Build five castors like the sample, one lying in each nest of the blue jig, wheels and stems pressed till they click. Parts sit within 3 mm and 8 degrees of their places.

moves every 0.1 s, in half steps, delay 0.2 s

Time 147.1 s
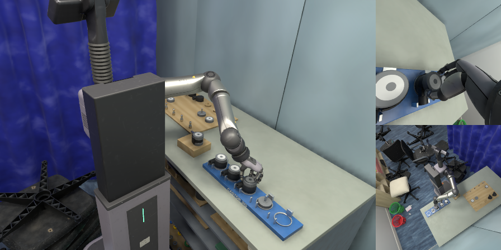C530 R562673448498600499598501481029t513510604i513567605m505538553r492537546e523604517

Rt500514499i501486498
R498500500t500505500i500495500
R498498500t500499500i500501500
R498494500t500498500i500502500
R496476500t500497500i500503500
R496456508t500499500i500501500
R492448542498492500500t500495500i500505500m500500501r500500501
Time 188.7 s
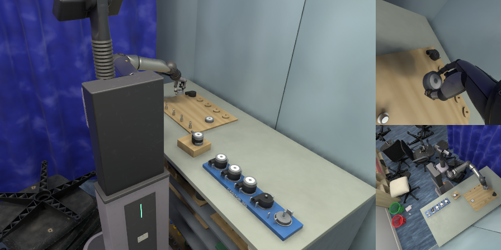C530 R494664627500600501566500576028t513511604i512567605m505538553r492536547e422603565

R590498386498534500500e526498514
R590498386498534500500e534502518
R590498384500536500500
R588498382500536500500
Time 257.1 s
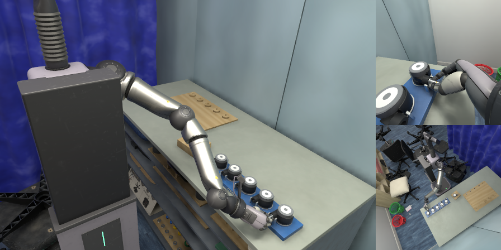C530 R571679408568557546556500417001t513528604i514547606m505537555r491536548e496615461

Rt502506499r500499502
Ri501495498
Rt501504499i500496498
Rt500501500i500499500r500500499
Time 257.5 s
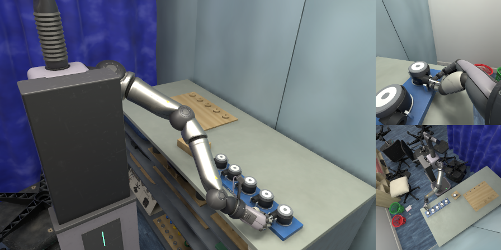C530 R571679408568556546556500417001t513530604i513549606m505537556r491535550e496616460

R498498502t500499499i500501500m500500499
R498496500t500498499i500502500
R494494498t500497500i500503500
R482486490t500496500i499505500
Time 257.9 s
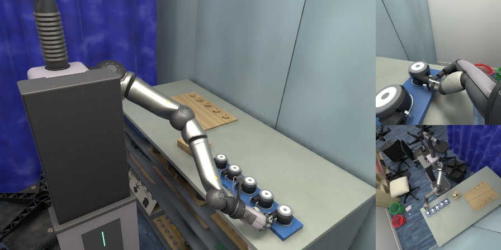C530 R571679408568557546556500417002t513529605i513549606m505537557r491535550e496615460

R468472486500498500500t500495500i499506500m500500502r500500502e506492512
R466440498496492504500t500495500i500507499r500499504e518476528
R468416520492482510500r500499505e524460550
R464418562488472516500i500503500m500500502e526454574
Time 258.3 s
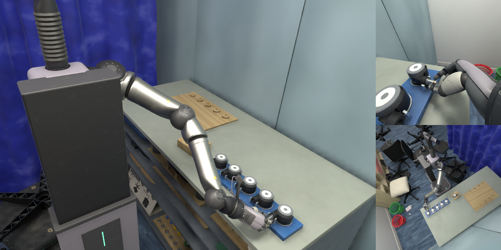C530 R569677406568557546556500417008t513525604i513553606m505537556r491535549e496615461

R456440596484464518500r500500503
R448466622482460520500m500500502
R444484632480458520500i500499500m500500502
R443492636480456518500
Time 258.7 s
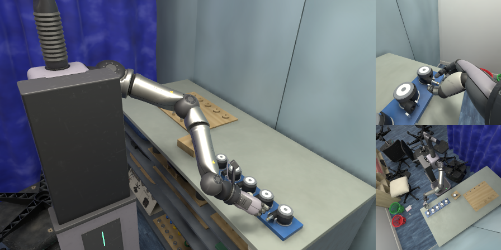C530 R563666414558564551566500425014t513522604i513559605m505537559r491534554e500608472

R443496638478456518500m500500502
R443496638478456516500
R443498640476456514500m500500502
R441498640474456514500
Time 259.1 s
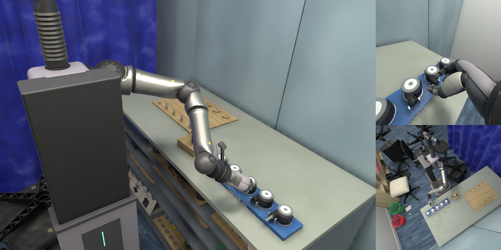C530 R553664435538575554582500442013t513521604i513558606m506537560r491534556e501601488

R441496640474456512500
R443490638474456510500
R443484636474456508500
R443472636474458506500e434418592
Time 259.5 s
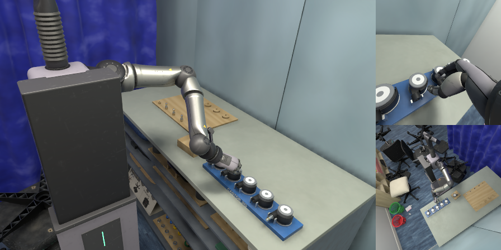C530 R543664457520585549593500463013t513521604i513558605m506537562r491534556e496593505

R442464634474458506500
R442458634474460504500
R442462634472458502500
R441472636472458500500
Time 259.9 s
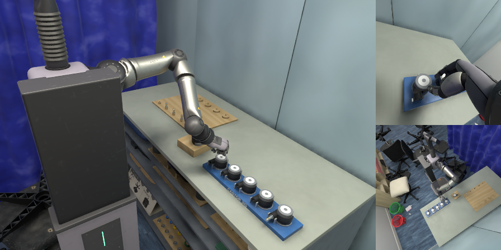C530 R534661479506592539599499486013t513521604i513558605m506537562r491534556e486581520

R441484638472458498500
R439492638472458498500
R439496638472458496500
R439496638472458494500
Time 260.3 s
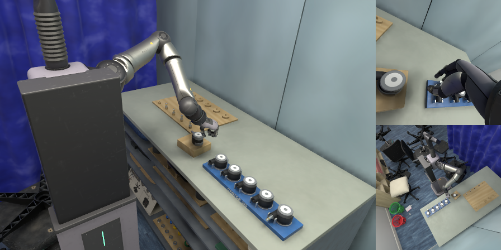C530 R524656501498597524600499510013t513521604i513558605m506537562r491534556e469568532

R439498640474458492500
R437498640474458490500
R437502638474458488500
R437512636476458488500e402508512
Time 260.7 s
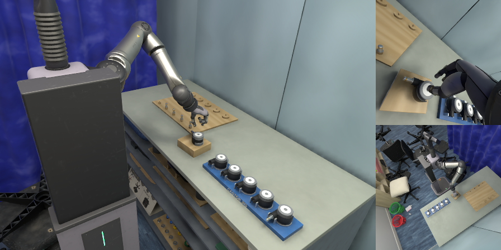C530 R514656523497600508594500533013t513521604i513558605m506537562r491534556e450561538

R436524634478458486500e412526512
R438534632478458486500e424536512
R438538632478460484500e432542510
R436532632480460482500
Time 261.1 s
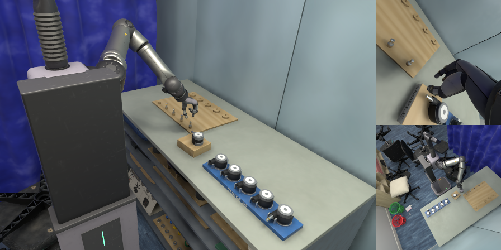C530 R505658545504600494584500554013t513521604i513558605m506537562r491534556e433561540

R436522634482458480500
R434512634482458480500
R436504634482458478500
R434500634484458478500
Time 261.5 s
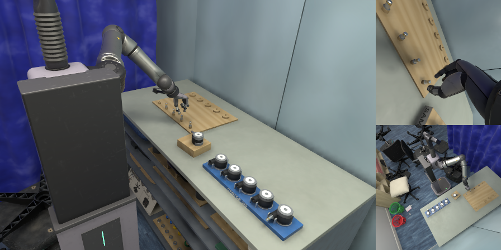C530 R495663566517597484569500572013t513521604i513558605m506537562r491534556e422568541

R436498634486458476500
R436500634488458476500
R436502632490458474500
R438514628492458474500
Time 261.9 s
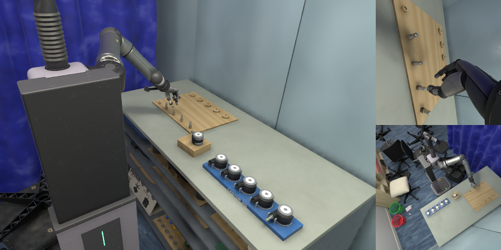C530 R485664588533592480550501586013t513521604i513558605m506537562r491534556e420570541

R442528616492460474500
R458540584494468480500
R474544548498480488500
R488532518500488494500
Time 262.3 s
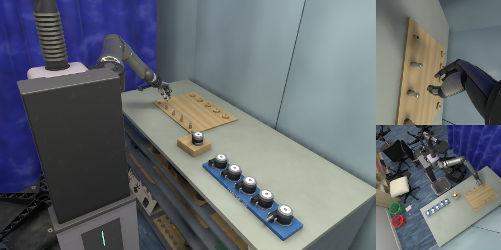C530 R475666609550585485529500596013t513521604i513558605m506537562r491534556e423578543

R496518504
R498504500
R500500498
hold
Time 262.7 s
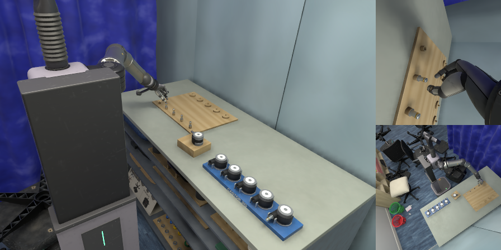C530 R472672616556582488520500598013t513521604i513558605m506537562r491534556e424587544

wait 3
R500496496
R502496494
hold
R500498496
hold
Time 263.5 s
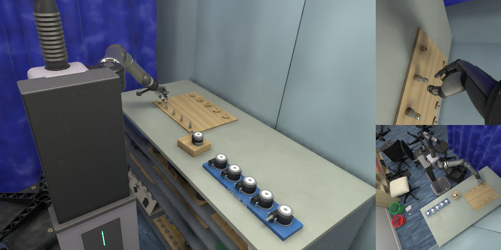C530 R472672616556582489519500598013t513521604i513558605m506537562r491534556e423587544

hold
R500506498
R500514498
R500528498
R500536498i500499500e516532500
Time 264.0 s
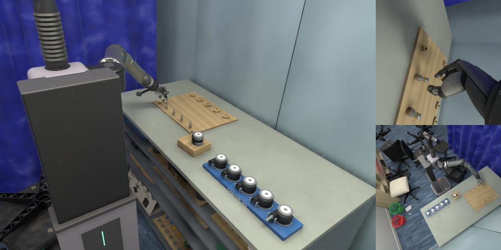C530 R473673616556582489519500598013t513521604i513558605m506537562r491534556e423588544

R500534498t500504500i500495499m500500499r500500499
R500526498t500502500i500498500m499500500r501500500
R498516498t500503499i500496499
Rt500499500i500501500m500500501
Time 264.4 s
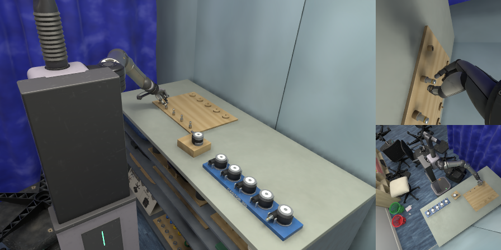C530 R473679616556582489519500598011t513523604i513556605m506537562r491534555e425592544

hold
R500498498t500501501i500498501
Rt500503500
Rt500504500i500496500
Rt499505500i500493500
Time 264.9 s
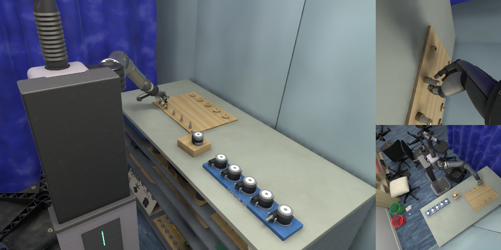C530 R473680616556582489519500598010t513523604i513555605m505537563r492534555e426594544

Ri500494500
Rt500504500i501494500
Rt500501500
Rt501504499i501494498m500500499r499500499
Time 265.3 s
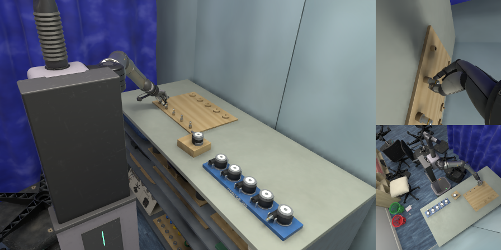C530 R473680616556582489519500598003t512528604i513549606m505537563r492534555e426594544

Rt501507498i501491497m500500497r500500497
Ri501492497
Rt501509497i502491497m500500497
Rm500500497r500500498
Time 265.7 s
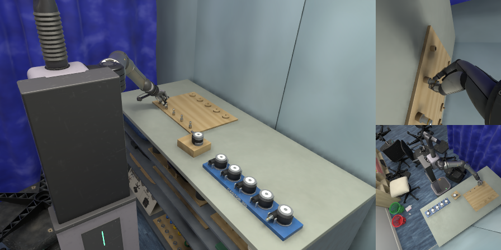C530 R473680616556582489519500598001t513528605i513547606m505537562r492534554e426594544

Rr500500498
Rt501508498i501491497m500500497r500500498
hold
R498486498m500500497r500501498
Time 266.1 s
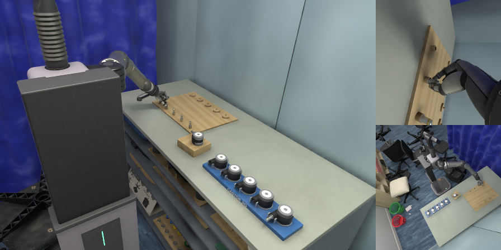C530 R473680616556582489519500598001t513529604i514547606m505537558r492534551e426594544

R498468498
R502438492502508504500
R510410478504520512500
R524402454506530518500m500501499r499501499
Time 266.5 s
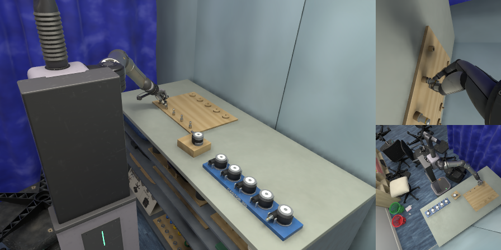C530 R473678616556582489520500598001t513529605i514547606m506537555r492535549e425593544

R538414424508536524500
R550440398510540524500
R558464382510542526500
R562482376512542524500
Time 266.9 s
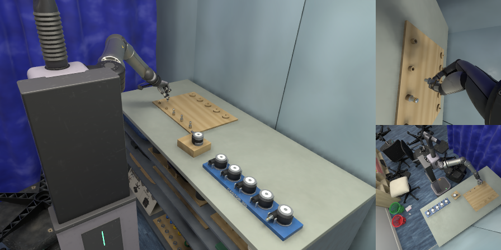C530 R476664608545588484535500594001t513528605i514547606m506538554r491536548e425577543

R562492374514542524500
R562496372516542522500
R562496372516542522500
R562494370518542520500
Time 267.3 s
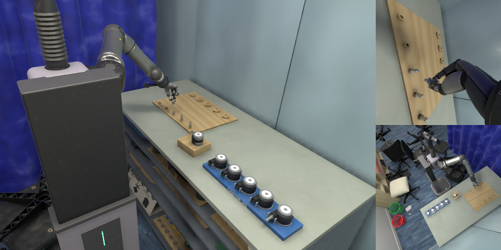C530 R486661588528594482556500583001t513528605i514547606m506538554r491536548e424567541

R560492370518542520500e526486498
R560484370520542518500e534480496
R558472370522542518500e546470490
R558464370522542516500
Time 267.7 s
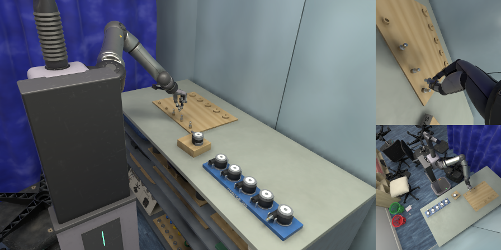C530 R496661568513598487574500568001t513528605i514547606m506538554r491536548e426563540

R558462368524542514500
R556466368524542512500
R554476368524542512500
R554486368524542510500
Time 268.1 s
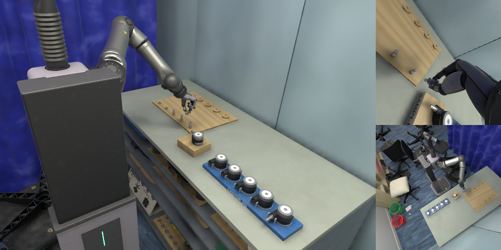C530 R505655548502600498587500549001t513528605i514547606m506538554r491536548e434558538

R552494368526542510500e594506484
R552498366526540508500
R550500366526540506500
R550500366526542502500
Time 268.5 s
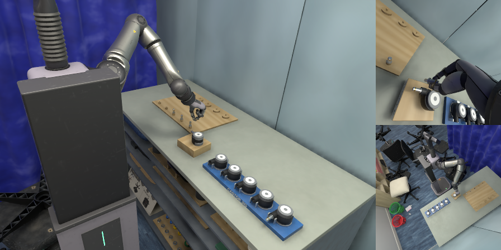C530 R514653527496599513596500527001t513528605i514547606m506538554r491536548e448555535

R548500368528542500500
R548502368528542500500
R546508368528542498500
R546516366526542498500
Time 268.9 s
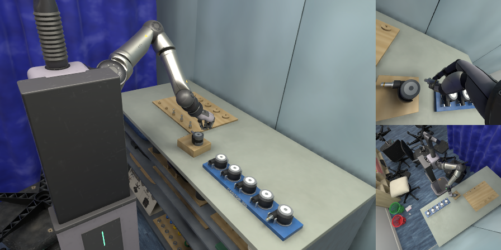C530 R523653506499596528600500504001t513528605i514547606m506538554r491536548e464559531

R546526366526542496500
R544534366526540494500
R544538368526540492500
R542532368526540490500
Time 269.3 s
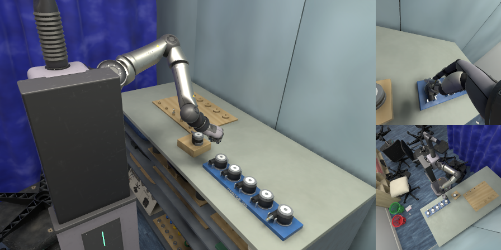C530 R532656485508590542598500480001t513528605i514547606m506538554r491536548e481570524

R542522368526542488500
R540510368524542486500
R540504370524542486500
R540500370522542484500
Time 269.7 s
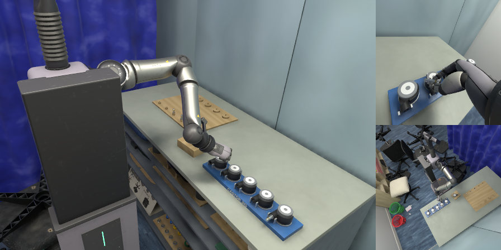C530 R540661464523582552591500458001t513528605i514547606m506538554r491536548e493587512

R540500372522542484500t502508498i501492498
R538508372522542482500e514568420
R538520376520542480500
R532544390520542480500
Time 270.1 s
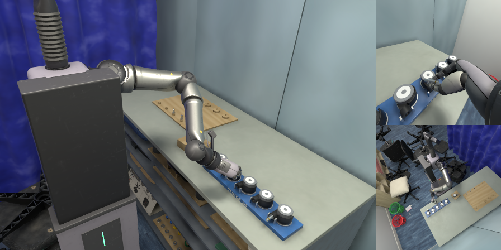C530 R548662443542573554579500438001t513529605i514547606m506538554r491536548e498599499

R524574412518542478500
R514586442514536482500
R506582470510528486500
R500560490
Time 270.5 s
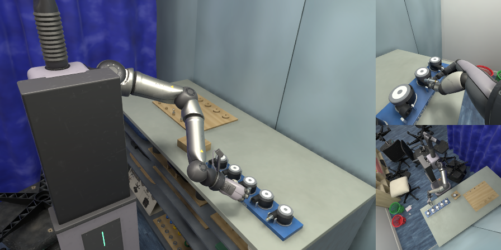C530 R554669425562561550563500422001t514529605i514547606m506538554r491536548e499609486

R498534498502508496500
hold
hold
hold
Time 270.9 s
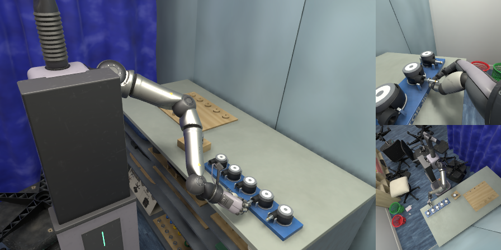C530 R555678422569556546555500417001t514529605i514547606m506538554r491536548e497615481

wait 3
R496498502
R496498504
hold
hold
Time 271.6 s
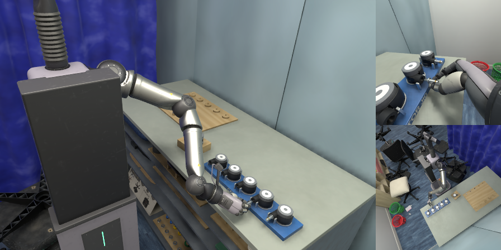C530 R555679422569556546555500417001t514529605i514547606m506538554r491536548e497615481

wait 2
R500496502500504500500
R502496504500506500500
R506496508500506500500
R512496512500506500500
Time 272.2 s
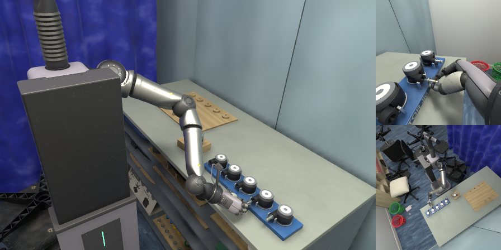C530 R555679423569556545555500416001t514529605i514547606m506538554r491536548e497615482

R516498514
R518498514
R518498512
R516498512
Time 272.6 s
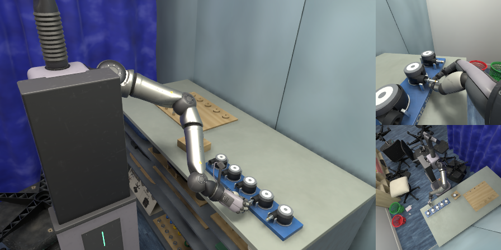C530 R557679424570556543552500415001t514529605i514547606m506538554r491536548e498613483

R512498510
R508498508
hold
R506498506
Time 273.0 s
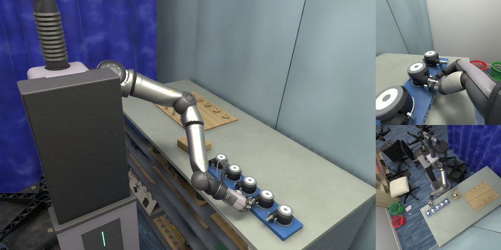C530 R559679426571557543551500414001t513529605i514547606m506538554r491536548e498613484

hold
hold
R498498500e496508504
R494500498e496508502
R490500496
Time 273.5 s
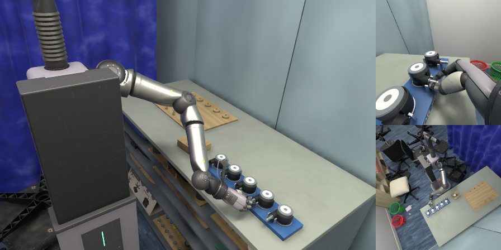C530 R560679426571557543551500414001t513528605i514547606m506538554r491536548e498613484

R490500496
hold
hold
hold
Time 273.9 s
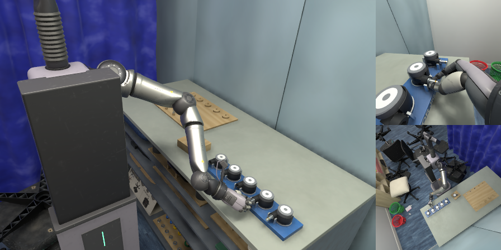C530 R559679425571556543552500414002t513528605i514547606m506538554r491536548e498614484

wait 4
R496498498
hold
hold
hold
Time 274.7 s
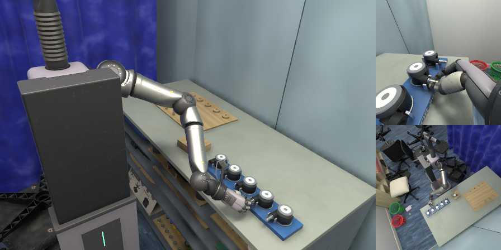C530 R558679425571556543552500414001t514528605i514547606m506538554r491536548e498614484

R500496500
hold
R502498500
hold
Rt500508498i501492497
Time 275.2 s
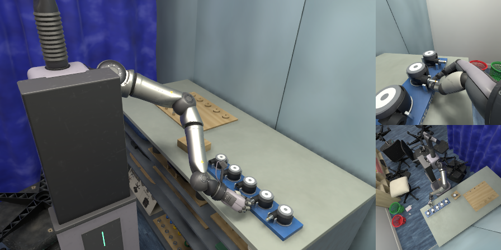C530 R558679425571556543552500414001t513528605i514547606m506538554r491536548e498614484

hold
hold
Rt500504499i500496499
R498498502t501500500i500500501
R496498500t500498500i500501500
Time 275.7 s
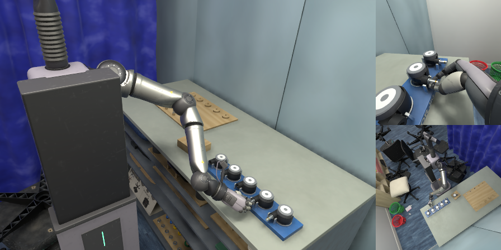C530 R559679425571556543552500414001t513528605i514547606m506538554r491536548e497614484

R494496498t500497500i500502500
R482486490t500496500i500503500
R468470484498498502500t500501500i500499500
R466438496496492506500t500493500i499509499m500500502r500499502
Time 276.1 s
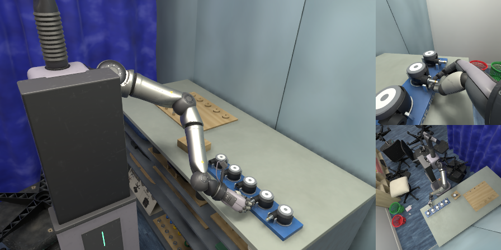C530 R559679425571556543552500414005t513526605i513549606m506538554r491536548e497614484

R470414520492482512500t500495500r500499504
R470418560486472518500t500496500m500498504r501498505
R462440594482466522500i500504500m500499503r500499504
R454466618480462524500i500501500m500498504r500499503
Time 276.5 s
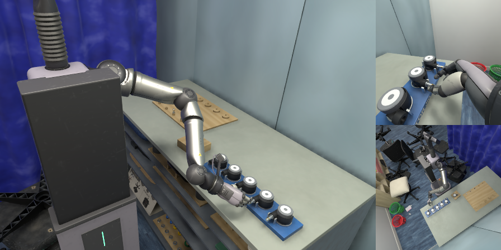C530 R554669425566560545556500417013t513521605i513556606m506538555r491535551e499610486

R452482628478460524500m500499503r500500502
R450492632478460522500m500499503r500500502
R451496636476460522500i500499500m500500502
R451494636474460520500
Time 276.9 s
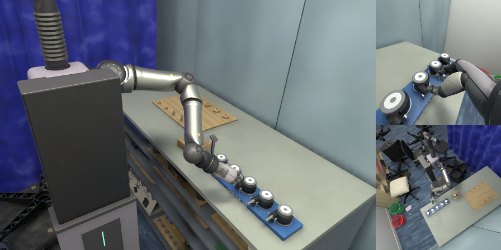C530 R546664443547574549572500431013t513521605i513558606m506535560r491534555e498599499

R451490636472460520500m500501501
R451480636472460518500e446402572
R449470636472460516500m500501501e434394568
R448460634472460514500
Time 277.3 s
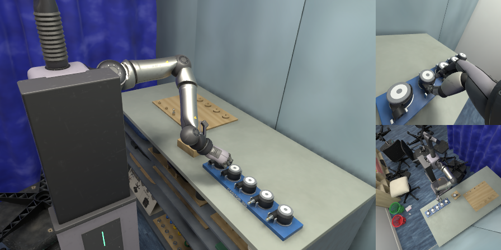C530 R538664465528585545585499448013t513521605i513558606m506536561r491534556e492587513

R448456634470460512500
R449464636468460512500
R449474636468460510500
R449486636468460508500
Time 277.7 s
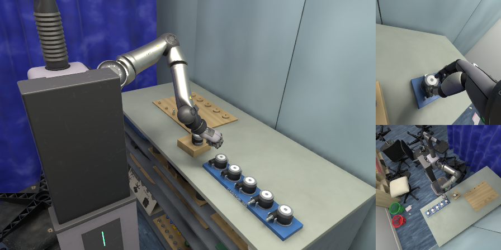C530 R529658487512593535595499468013t513521605i513558606m506536562r491534556e480569524

R447492636468460506500
R447496638468460504500
R447496638468460502500
R447498638468462500500
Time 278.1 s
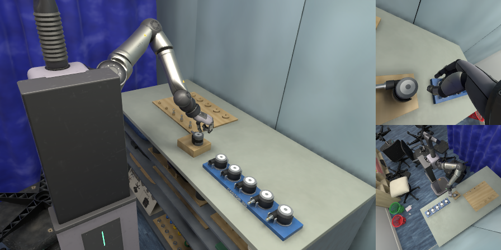C530 R521656509502598518600500490013t513521605i513558606m506536562r491534556e462558531

R445500638468462498500
R445504636468460496500
R445508636468460494500
R445520636468460492500
